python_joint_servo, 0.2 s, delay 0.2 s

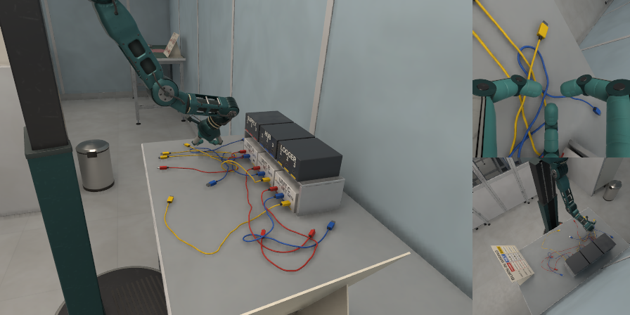R joints 3 21 58 30 -109 -27, 463 136 69, 19 70 -69, 94 6 33, 27, tips 0 -22 137, 19 11 137, -19 11 137. Torso joints 827. Base. Camera -112 -1034 596, 48 77 -42, 85 -52 3
arm.servo_j([0.054, 0.369, 1.004, 0.524, -1.906, -0.477])
arm.gripper.move(0.027)
arm.move_thumb(0.000, -0.022, 0.137)
arm.move_index(0.019, 0.011, 0.137)
arm.move_middle(-0.019, 0.011, 0.137)
torso.move(0.827)
base.move(0.000, 0.000, 0.000)

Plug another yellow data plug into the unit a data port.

arm.servo_j([-0.050, 0.461, 0.874, 0.286, -1.965, -0.880])
arm.move_index(0.020, 0.011, 0.137)
